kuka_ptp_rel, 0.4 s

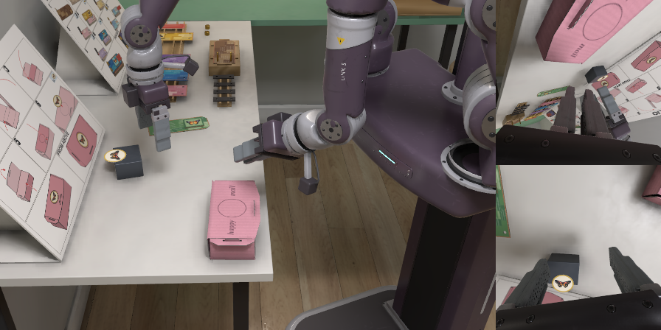R joints 9 35 14 94 0 37 -17, 475 -256 101, -2 1 -100, -13 99 1, 86. L joints -38 14 44 122 -16 -54 -38, 344 -94 120, 47 -65 -60, 85 16 49, 13. Torso joints 674. Base. Camera 665 703 726, -31 -75 -59, -93 38 1

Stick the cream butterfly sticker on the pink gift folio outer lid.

R: PTP_REL {A1 2.62, A2 10.43, A3 -3.06, A4 -12.44, A5 -0.31, A6 5.01, A7 10.48}
L: PTP_REL {A1 -0.08, A2 -0.17, A3 0.10, A4 0.20, A5 0.13, A6 -0.17, A7 -0.09}
